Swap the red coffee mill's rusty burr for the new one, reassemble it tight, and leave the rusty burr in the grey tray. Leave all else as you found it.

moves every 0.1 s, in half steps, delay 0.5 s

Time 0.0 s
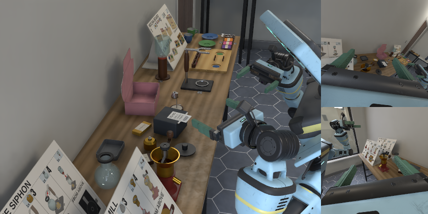C529 R582664586432507427427484566110e655727645 L532633484441507581579484559110e552703425

hold
R500496500 L500496500
R500486500e508478508 L502486499e513484483
R502472501e516460511 L502472499e522470473
R502458499501500502500e514450508 L502460499e521460475
R501450498e510442509 L502450499501500502500e519450476
R500446500e508438510 L502444499e517442476
R502450501e509446506 L502450499e514448485
R502456501e512450501 L502456501e512456493
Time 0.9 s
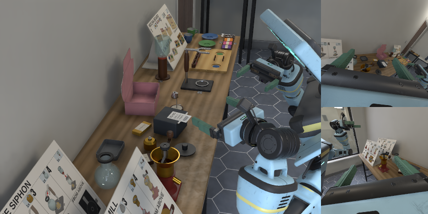C529 R583661586432507427427483566110e657722647 L532629484441507581579484559110e554699421

R501456498e513450499 L500456500e512456493
R501454498501500502500e513448499 L501454498e512456493
R502458501e515450498 L502456499e514458495
R502460501e516452496 L502460499e514462495
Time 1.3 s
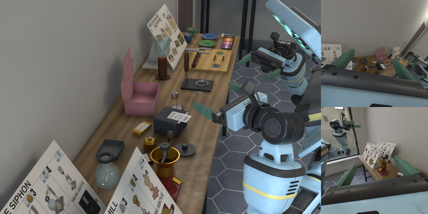C529 R583649586432507427427482566110e658709649 L533618483441506581579485559110e558688417

R502458501e516450496 L502458499499500502500e516460494
R500458500e516450494 L502458501e516460494
R500464500e521452491 L500462500e518462496
R500466500e523450492 L498464499501500498500e520462495
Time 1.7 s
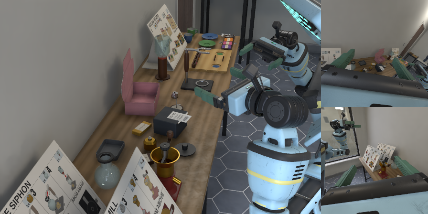C529 R583639586432507427427481566110e661698649 L533607483441505581579485559110e561677415

R498470501499500498500e525452490 L495470503e524466494
R495482503e529460485 L493482504499500498500e528476495
R495500503499500498500e521478491 L491500504e521486493
R495508503e509494498 L493506502499500498500e510496492
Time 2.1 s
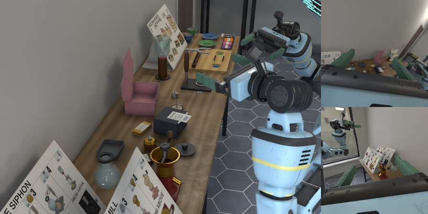C529 R583631586432506427427481566110e664689648 L533599483441505581580486559110e563670414

L497508503
L502492499
hold
L502496499
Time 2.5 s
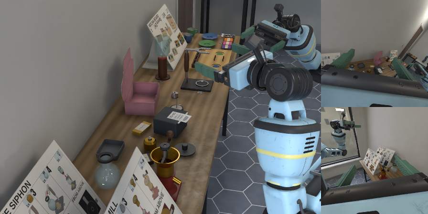C529 R583626586432507427427483566110e670678645 L532594483441506581580485559110e570663413

R501496498501500498500
R501494496497500497500
R500492494492498498500
R501488490487494494500e494498500
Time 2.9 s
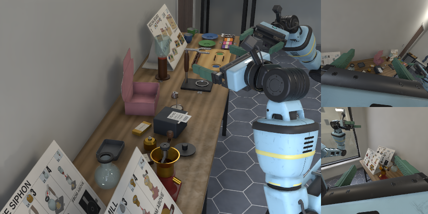C529 R582627586432507427427483566110e670679645 L531595484442507581579484559110e570663412

R502482486480492490500e493492502
R501476482474490489500e491494502
R501474480471488486500e487494501
R499470479465486482500e485494502
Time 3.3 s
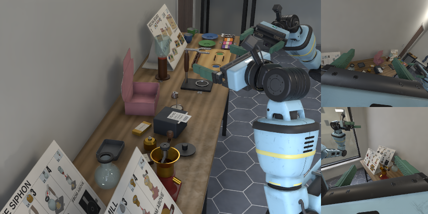C529 R582626586433507426426486566110e670678645 L532595484442507581579484559110e570663412

R499464479460484479500e483492502
R497462481455482473500e481490501
R494458484452480470500e481488501
R491456487449478465500e479488501
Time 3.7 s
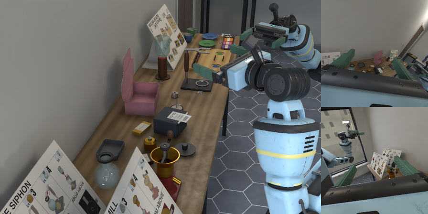C529 R582622582438499422422502562110e668677645 L532595484442507581579484559110e570663412

R486454490445478460500e477488500
R481454493442476455500e475486499
R473456499441474451500e475484499
R464458503440474446500e473480499
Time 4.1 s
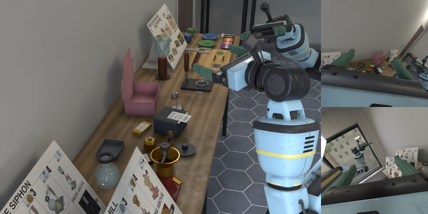C529 R582613578448482416418539542110e664675646 L532595484442507581579484559110e570663412

R454464508437474443500e473480499
R447472512436474439500e473480499
R438482514435472435500e473478501
R427492515434474430500e473474501
